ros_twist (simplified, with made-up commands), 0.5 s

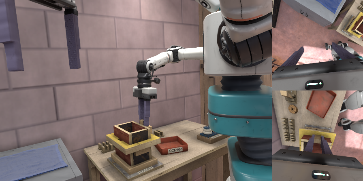R 418 -97 177, 5 7 -100, -81 59 0, 28. L 416 405 450, 0 0 -100, 0 -100 0, 128. Base. Camera 127 675 431, 38 -92 -12, -92 -37 -6

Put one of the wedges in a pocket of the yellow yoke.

right_twist: {linear: {x: 0.002, y: 0.003, z: -0.047}, angular: {x: 0.00, y: 0.00, z: 0.00}}
right_gripper: {position: 0.000}
left_twist: {linear: {x: 0.000, y: 0.000, z: 0.000}, angular: {x: 0.00, y: 0.00, z: 0.00}}
left_gripper: {position: 0.128}
cmd_vel: {linear: {x: 0.000, y: 0.000}, angular: {z: 0.000}}
